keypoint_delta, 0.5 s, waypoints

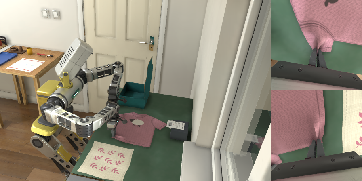R -93 1110 1304, 1 100 -1, -23 -1 -97, 5. L -114 1110 1512, 0 100 0, -23 0 -97, 5. Base. Camera 1124, 2 51 86, 100 -5 0

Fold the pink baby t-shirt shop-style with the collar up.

R499500500498500507496500498 L499495499499501496501501505 B500500500
